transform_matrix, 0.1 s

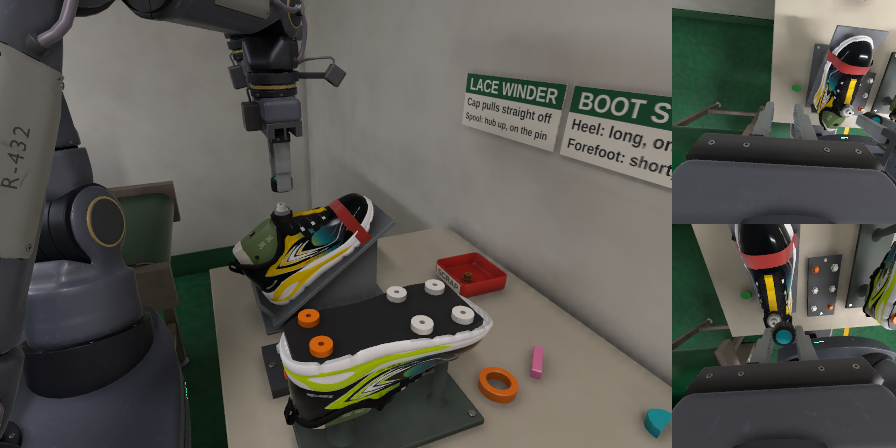R 355 186 1055, 0 0 -100, 0 -100 0, 31. L 377 359 1100, 18 -1 -98, 0 -100 1, 28. Base. Camera 253 -378 1247, 29 86 -43, 95 -32 -2
right matrix: 1.000 0.004 -0.003 0.355 0.004 -1.000 -0.005 0.186 -0.003 0.005 -1.000 1.055; gripper: 0.031
left matrix: 0.983 0.005 0.183 0.377 0.006 -1.000 -0.005 0.359 0.183 0.006 -0.983 1.100; gripper: 0.028
base: 0.000 0.000 0.000

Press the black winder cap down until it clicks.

right matrix: 1.000 0.005 -0.001 0.355 0.005 -1.000 0.000 0.202 -0.001 0.000 -1.000 1.037; gripper: 0.000
left matrix: 0.982 0.005 0.189 0.378 0.006 -1.000 -0.003 0.365 0.189 0.004 -0.982 1.102
